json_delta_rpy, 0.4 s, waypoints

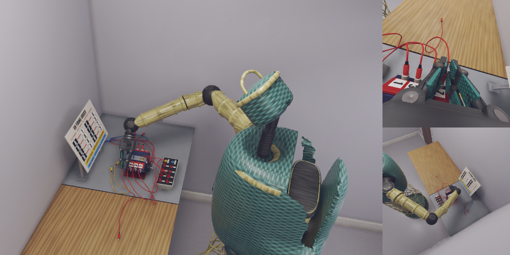R 745 -185 135, -15 70 -70, 98 21 0, 9. Base. Camera 56 934 1534, 21 -73 -65, -94 -34 8

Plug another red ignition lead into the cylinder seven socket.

{"arm": {"position": {"x": 1.6, "y": -8.2, "z": -9.3}, "rotation": {"roll": -0.5, "pitch": 0.0, "yaw": -0.1}, "grip": 0.00}}
